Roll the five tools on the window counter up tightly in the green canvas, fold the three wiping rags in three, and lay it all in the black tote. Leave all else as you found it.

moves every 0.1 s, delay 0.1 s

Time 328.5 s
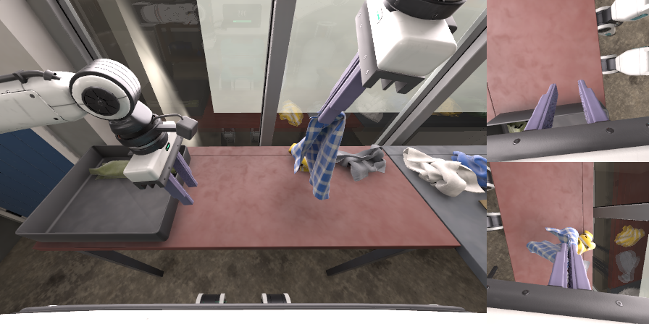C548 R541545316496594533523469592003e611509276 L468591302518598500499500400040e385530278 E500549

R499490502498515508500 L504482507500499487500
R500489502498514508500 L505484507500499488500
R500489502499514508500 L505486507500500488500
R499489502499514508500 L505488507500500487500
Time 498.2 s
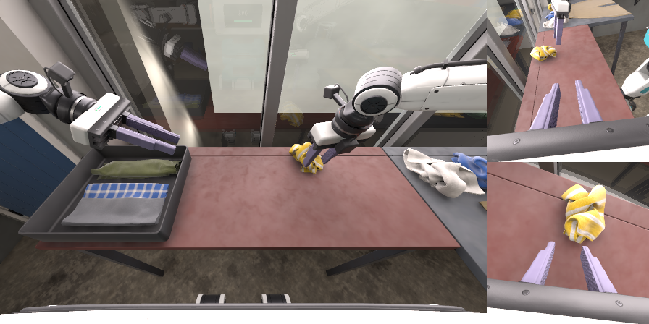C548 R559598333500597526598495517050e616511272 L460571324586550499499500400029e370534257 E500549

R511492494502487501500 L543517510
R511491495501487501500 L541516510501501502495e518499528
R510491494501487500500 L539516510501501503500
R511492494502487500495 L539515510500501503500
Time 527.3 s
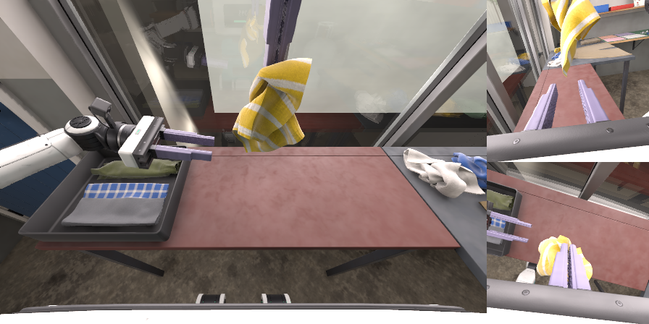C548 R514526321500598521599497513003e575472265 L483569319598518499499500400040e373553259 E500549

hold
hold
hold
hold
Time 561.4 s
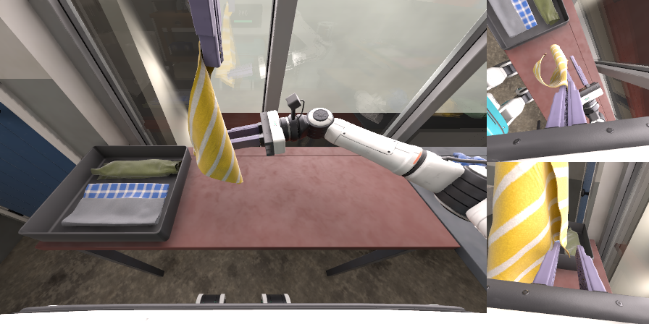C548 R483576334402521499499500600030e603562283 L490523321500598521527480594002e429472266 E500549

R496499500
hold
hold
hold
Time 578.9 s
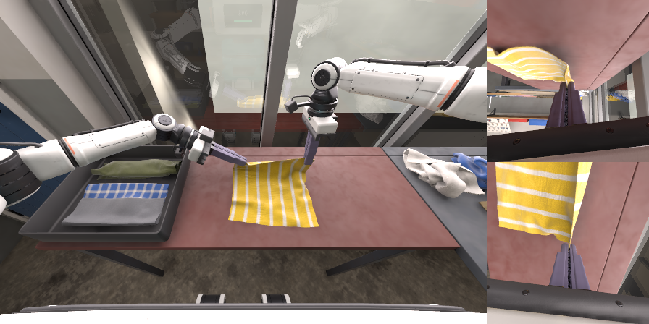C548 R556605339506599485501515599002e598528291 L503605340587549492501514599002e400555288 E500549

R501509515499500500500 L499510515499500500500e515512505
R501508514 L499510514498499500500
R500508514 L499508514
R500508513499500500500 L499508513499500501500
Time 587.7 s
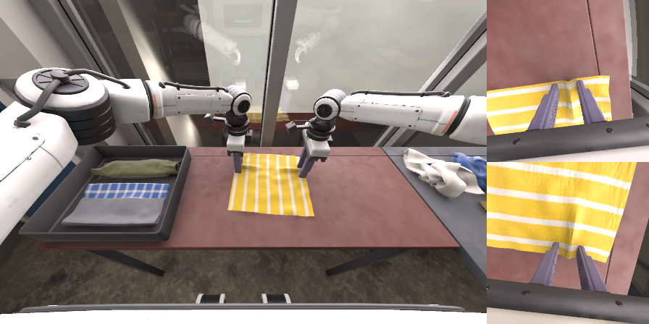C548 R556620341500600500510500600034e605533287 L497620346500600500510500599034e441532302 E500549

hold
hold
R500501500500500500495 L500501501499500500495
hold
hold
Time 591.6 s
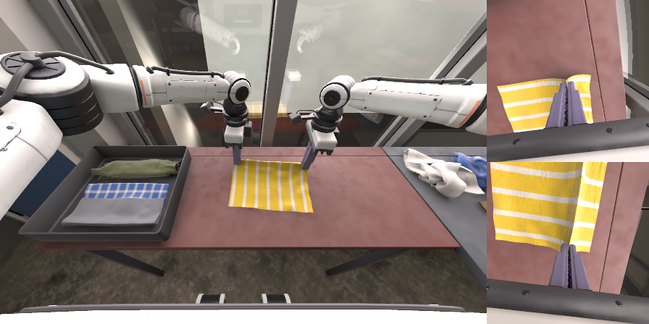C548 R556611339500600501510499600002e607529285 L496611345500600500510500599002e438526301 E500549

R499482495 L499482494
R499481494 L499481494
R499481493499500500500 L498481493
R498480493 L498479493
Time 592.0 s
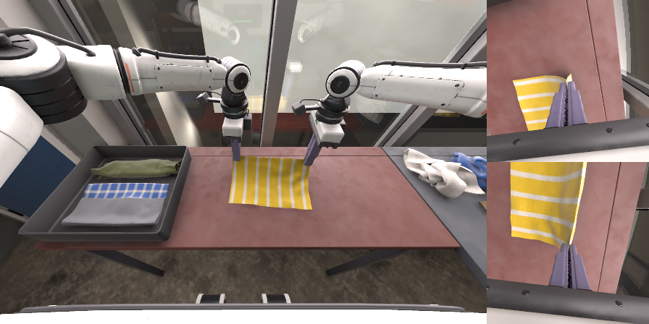C548 R556602337500600501510499600002e608525284 L496603343500600500510500599002e436521300 E500549

R497479493 L497479492
R497480494 L497479494
R497480495 L498480495
R497481495 L498481496
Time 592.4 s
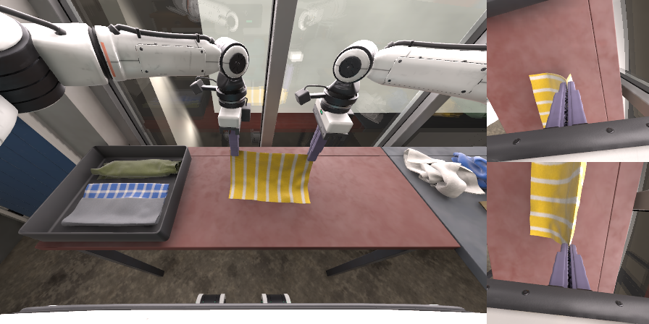C548 R555593334500600500510500600002e609521282 L495593340500600500510500599002e433516299 E500549

R497481496500501500500 L497481497
R497481497 L497481498
R497481497 L497482498e498489496
R497481497 L497481498e497488495
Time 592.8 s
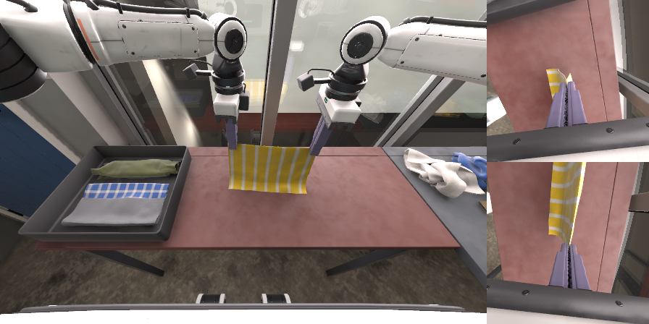C548 R553585332500600500511500599002e609518282 L494585338500600500510500599002e431512297 E500549

R496482497 L496481498500501500500e497490496
R495482498500501500500 L496483498
R495483499e496490499 L495484499
R495484499e495490500 L495483500
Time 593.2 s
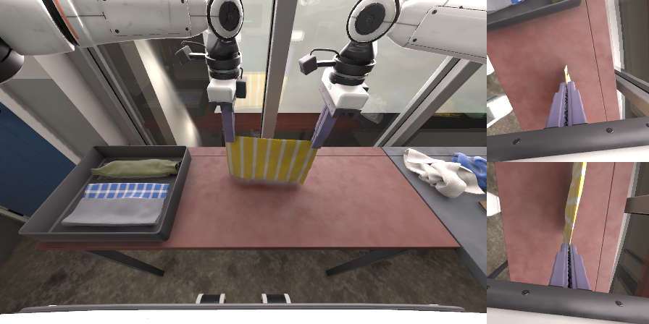C548 R551577331500600500511500599002e608515281 L492577337500600500511500599002e430507296 E500549

R495484499e494491501 L494483500500501500500
R494484499500501500500 L494485501
R493485499 L493485501
R493485500 L493485501
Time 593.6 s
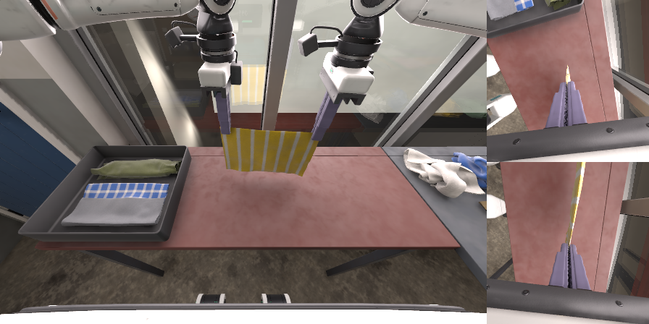C548 R549569330500600500512500599002e606510281 L490570338500600500512500599002e428504294 E500549

R492486500 L493486500500501500500
R492488499500501500500 L492488501
R492489499 L492489501
R492490500500501500500 L492490501
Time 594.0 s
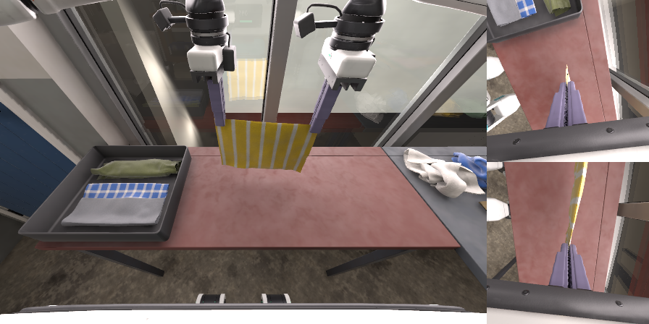C548 R546563330500600500513500599002e603508282 L486563338500600500513500599002e426502293 E500549

R492492500 L492491501500501500500
R491493500500501500500 L491493501
R490493500 L490494502500501500500
R490494501 L490494502
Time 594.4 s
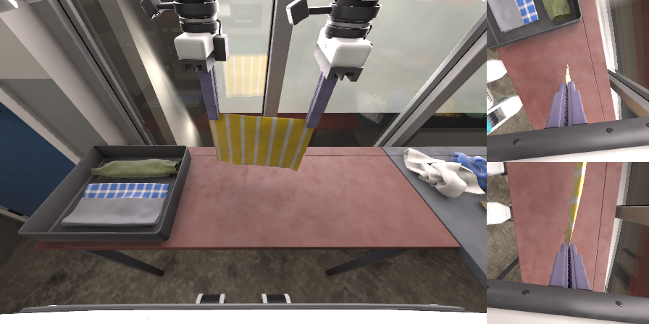C548 R542559330500600500514500599002e599506284 L483560338500600500514500599002e424501292 E500549

R490496500 L491495502500501500500
R494498500500501500500 L494498501
hold
L500500500
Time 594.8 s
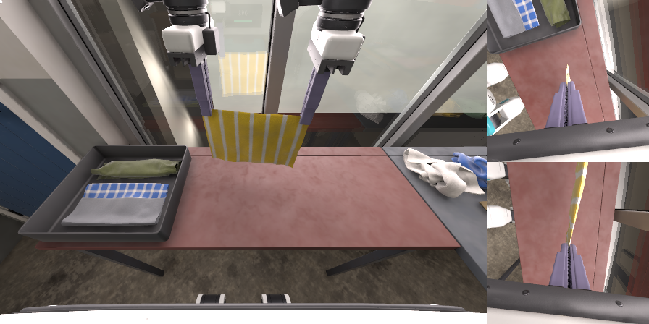C548 R538557330500600500515500599002e596505285 L479558339500600500515500599002e422501291 E500549

hold
hold
hold
hold
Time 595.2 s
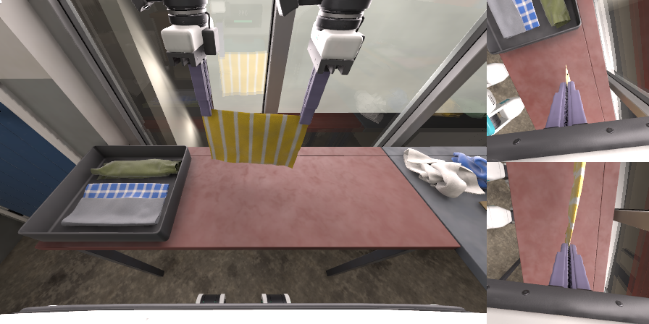C548 R538557330500600500515500599002e596505285 L479558339500600500515500599002e422501291 E500549

hold
hold
hold
R494499500 L494499501
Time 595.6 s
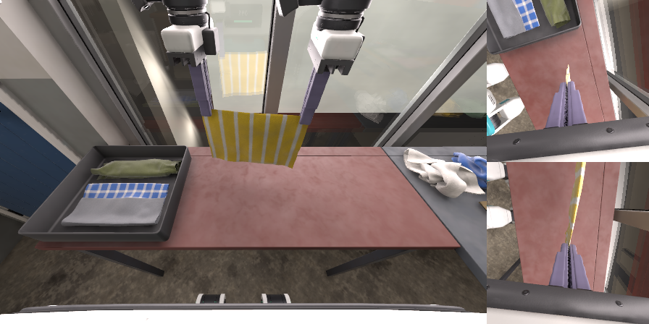C548 R538558330500600500515500599002e596505285 L479558339500600500515500599002e422501291 E500549

R487498500501501500500 L488498503500501500500e492497496
R483498501501502500500 L484498504501502500500
R482498501501502500500 L483499503501502500500
R482499500e486494503 L482499503501502500500
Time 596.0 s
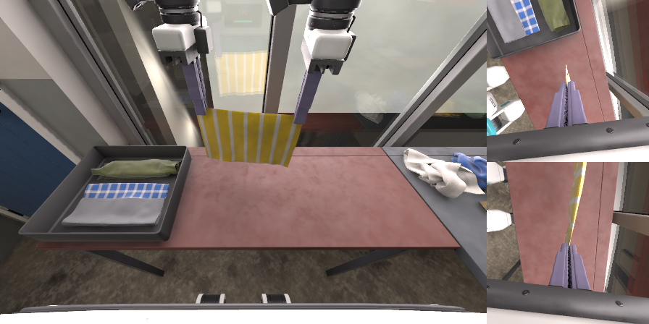C548 R534557330500600501516499599002e593504286 L475557340500600501516499599002e419501290 E500549

R481499500501502500500 L481499504
R479498500502502500500 L479499504501502500500
R477498500502502500500 L478499505501503500500
R475499500501503500500 L476499505501503500500
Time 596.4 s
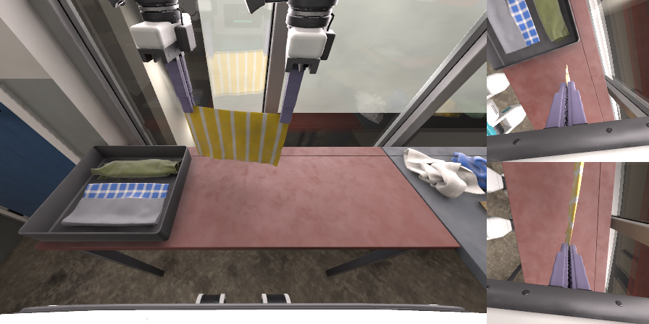C548 R525556330501600502519498598002e586502288 L466557342501600502519498598002e413501288 E500549

R473500500501503500500 L475499506501503500500
R472500500501503500500 L474500506501503500500
R472499499501503500500e476495503 L474500506501503500500e486501493
R473499499502503500500e477495501 L474500506501503500500e487500492
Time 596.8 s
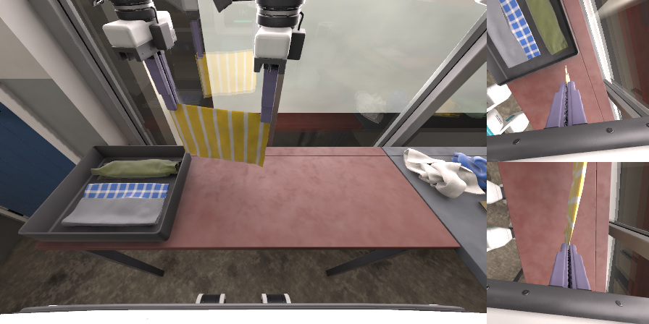C548 R514556331501600504523496597002e577501291 L455556344501600503523496597002e407503286 E500549

R474500500502503500500e477497501 L475499505502503500500
R475500500501503500500e477498501 L476499505
R475500500501503500500 L477500505501502500500
R476500499 L477500505501503500500
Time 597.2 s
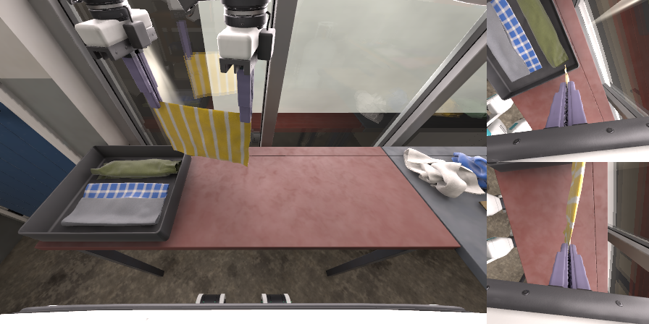C548 R502556330502600505527495596002e566499291 L444556347502600505527494596002e401504283 E500549

R476500499501502500500 L477500505501503500500
R477500500501503500500 L478500505501503500500
R478500500501503500500 L480500505
R480500500501502500500 L482500504501502500500
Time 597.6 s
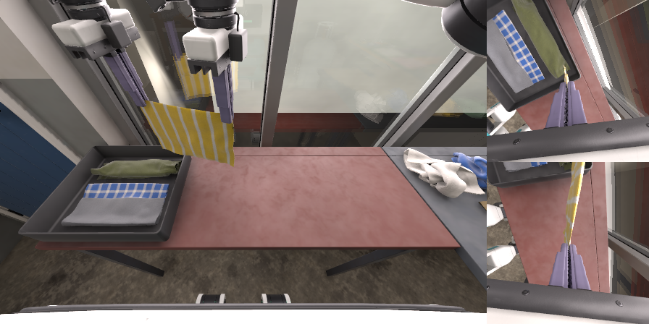C548 R491556330502600506531493595002e556500292 L434556349502600506531493595002e397506281 E500549

R483500500501502500500 L484500503501503500500
R485500500501502500500 L486500503
R487500499 L489500502500501500500
R489500500501501500500e489498496 L490500502501501500500
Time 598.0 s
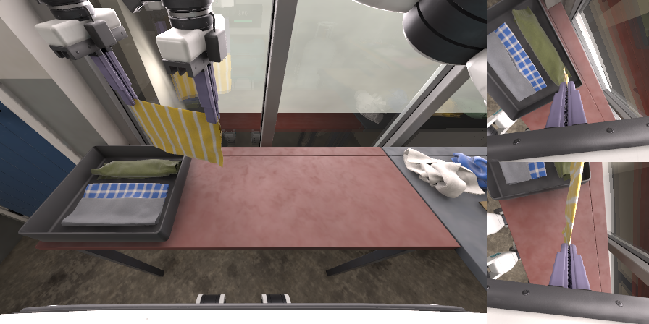C548 R483556330503600507534492594002e547501291 L427556351503600507534492594002e394507280 E500549

R490500500 L491500502501501500500
R492499500501501500500 L492500501500501500500
R494500500500501500500 L494500501500501500500
R497500500
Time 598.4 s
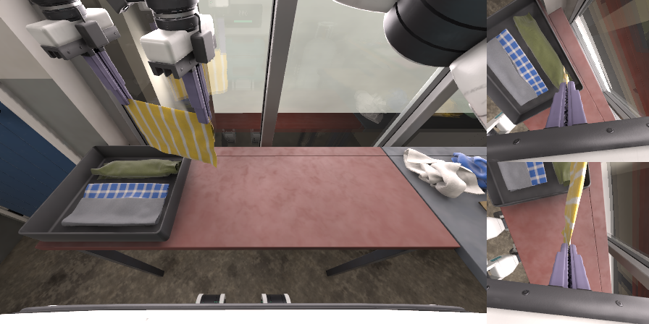C548 R479556330503600508535491593002e542500290 L423556352503600508535492593002e393508279 E500549

hold
hold
hold
hold
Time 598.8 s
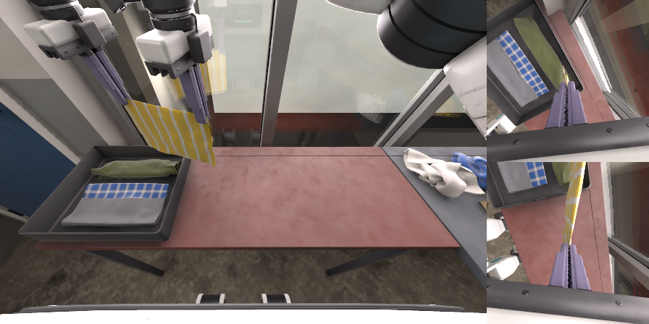C548 R478556330503600508536491593002e541501289 L422556352503600508536491593002e393508279 E500549

B500500503
B500500513
B500500529
R498500500 L498500500 B500500545
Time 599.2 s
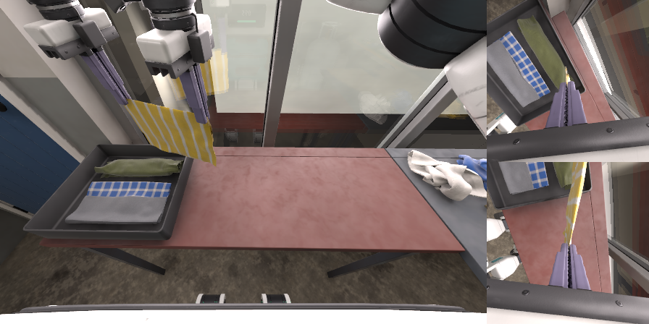C548 R478556330503600508536491593002e542501289 L422556352503600508536492593002e393508280 E500549

L497500499 B500500557
B500500564
B500500566
B500500562
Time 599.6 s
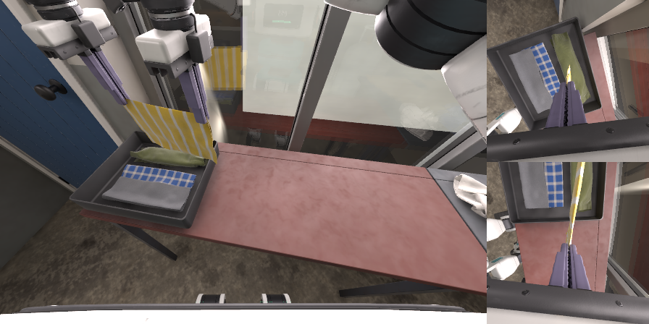C548 R478556330503600508536491593002e543501288 L422556352503600508536491593002e394508281 E500549

R500500500 B500500552
B500500539
B500500523
R501500500 L501500501
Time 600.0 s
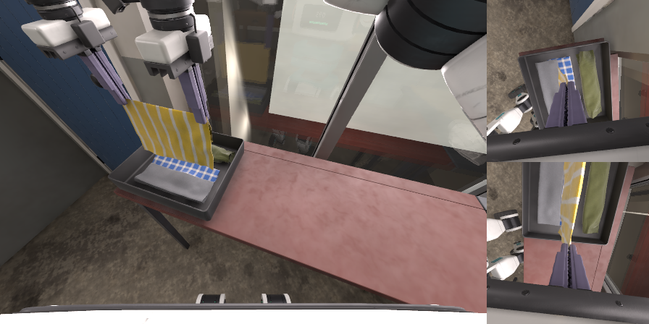C548 R478556330504600508536491593002e542501289 L422556352504600508536491593002e393508280 E500549

R502500500 L502500501
hold
hold
hold
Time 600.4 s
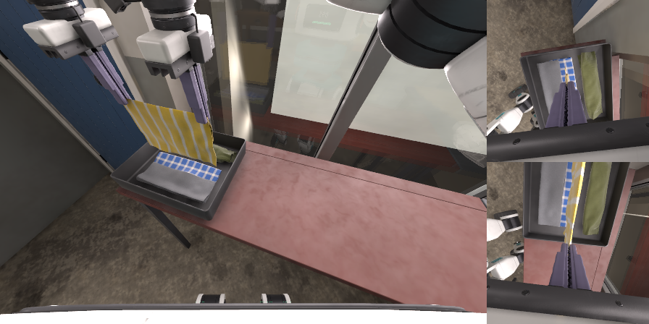C548 R478556330503600508536491593002e541501289 L422556352503600508536491593002e393508279 E500549

R500500500
hold
hold
hold
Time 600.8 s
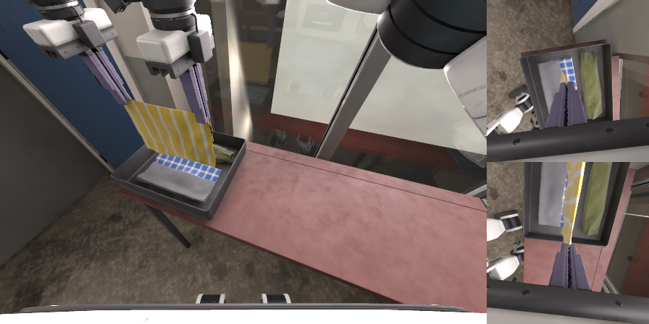C548 R478556330503600508536491593002e541501289 L422556352503600508536491593002e393508279 E500549

hold
hold
hold
hold
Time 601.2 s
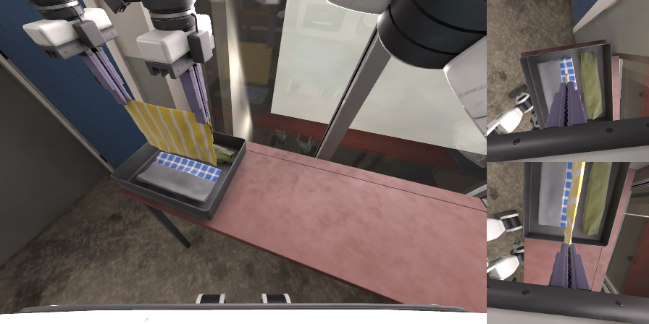C548 R478556330503600508536491593002e541501289 L422556352503600508536491593002e393508279 E500549

hold
hold
hold
hold
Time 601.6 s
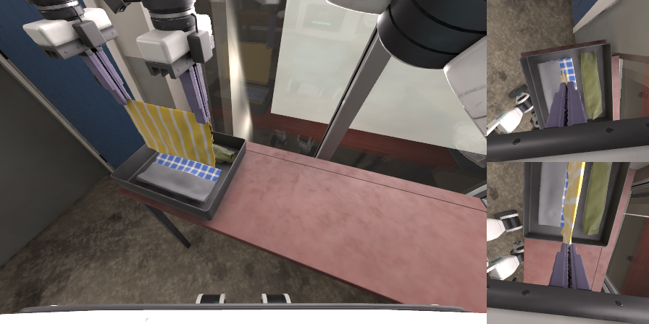C548 R478556330503600508536491593002e541501289 L422556352503600508536491593002e393508279 E500549

hold
hold
hold
hold
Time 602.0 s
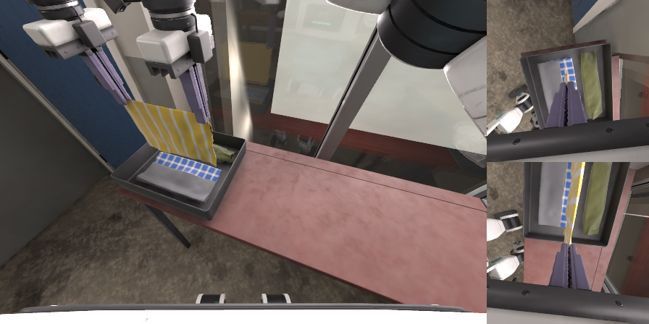C548 R478556330503600508536491593002e541501289 L422556352503600508536491593002e393508279 E500549

hold
hold
hold
hold
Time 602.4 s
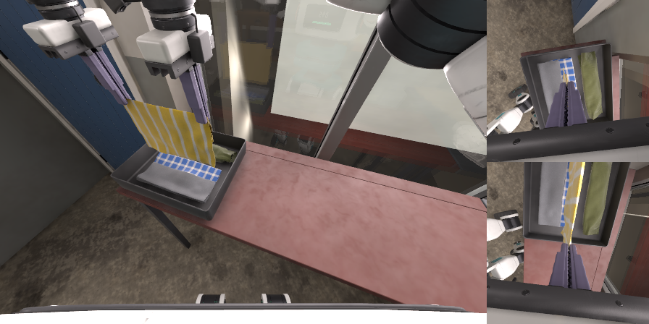C548 R478556330503600508536491593002e541501289 L422556352503600508536491593002e393508279 E500549

hold
hold
hold
R499505502 L499505501
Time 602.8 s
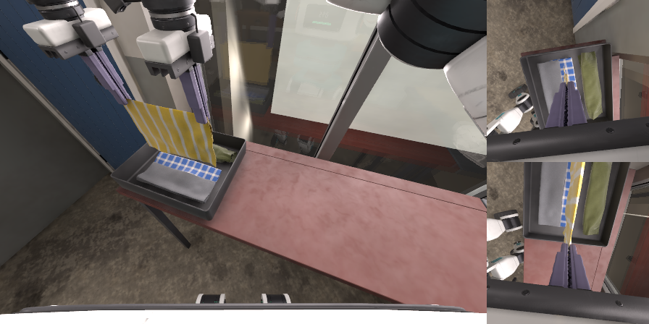C548 R478556330503600508536491593002e541501289 L422556352503600508536491593002e393508279 E500549

R498511503499500500500 L498511503499500500500
R498513503498500501500 L497513503498500501500
R498513503 L498513503
R499512503 L498511502
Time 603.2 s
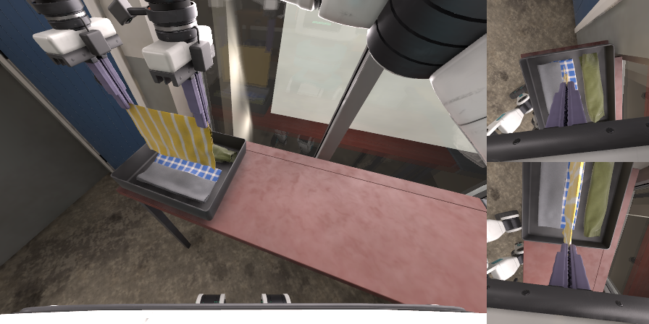C548 R478560331502600506536493593002e541503290 L422561353503600506536493593002e393510280 E500549

R498511501499499500500 L498511501499499500500
R498511501498499500500 L498511501
R499511501 L499511502499500501500
R499510501499500501500 L499510501499500501500
